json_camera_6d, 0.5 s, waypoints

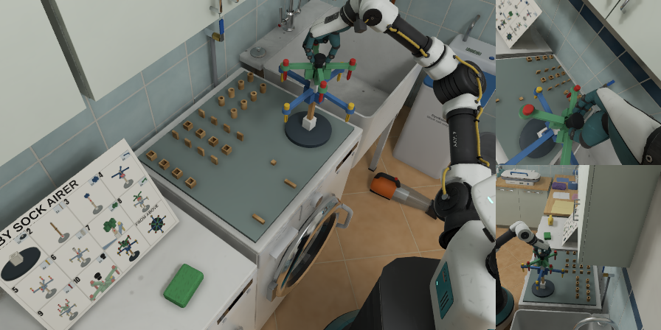R 205 -306 1171, 0 62 78, -97 -20 16, 26, tips 15 25 124, 24 66 125, 6 67 125, -10 40 58, -21 40 53. Base. Camera 1901, 0 -62 -79
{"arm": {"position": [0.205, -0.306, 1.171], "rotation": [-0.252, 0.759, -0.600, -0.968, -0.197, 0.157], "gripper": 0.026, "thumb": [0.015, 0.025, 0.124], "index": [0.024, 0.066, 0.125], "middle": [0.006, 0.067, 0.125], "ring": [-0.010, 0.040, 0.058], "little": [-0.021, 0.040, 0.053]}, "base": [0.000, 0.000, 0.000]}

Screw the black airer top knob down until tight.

{"arm": {"position": [0.207, -0.306, 1.171], "rotation": [-0.173, 0.773, -0.611, -0.985, -0.131, 0.113], "gripper": 0.032, "thumb": [0.015, 0.022, 0.124], "index": [0.024, 0.070, 0.125], "middle": [0.007, 0.071, 0.126], "ring": [-0.010, 0.041, 0.057], "little": [-0.021, 0.039, 0.053]}, "base": [0.000, 0.000, 0.000]}
